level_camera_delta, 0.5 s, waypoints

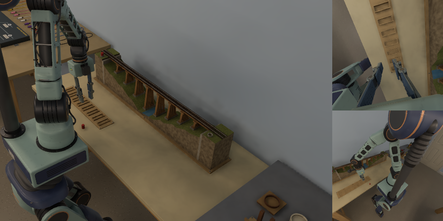R -307 992 1374, 7 100 -7, 76 -1 65, 36. Base. Camera 1112, 4 61 79, 100 -6 0

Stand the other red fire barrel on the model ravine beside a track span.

R491559421497500499500 B500500500
